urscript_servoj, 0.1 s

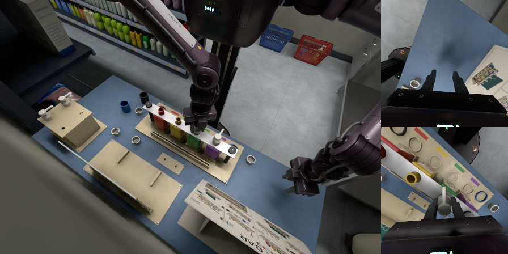R joints 102 -5 -129 103 -49 3 -20, 350 36 138, 0 0 -100, -57 82 0, 32. L joints 79 73 -111 95 -59 -5 36, 404 418 97, 0 -1 -100, 97 26 0, 41. Torso joints 890. Base. Camera 703 129 719, -51 -18 -84, -39 92 4
servoj([1.7781, -0.0826, -2.2435, 1.7907, -0.8584, 0.0584, -0.3577]) # right
rq_move(181) # right
servoj([1.3834, 1.2696, -1.9414, 1.6532, -1.0238, -0.0953, 0.6305]) # left
rq_move(160) # left
set_torso([0.890])
set_base([0.000, 0.000, 0.0000])

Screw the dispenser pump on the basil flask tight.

servoj([1.7105, -0.0405, -2.1853, 1.7725, -0.9394, 0.0172, 0.0382]) # right
rq_move(255) # right
servoj([1.3794, 1.2670, -1.9431, 1.6495, -1.0180, -0.0952, 0.6293]) # left
set_torso([0.892])
set_base([0.000, 0.000, 0.0002])
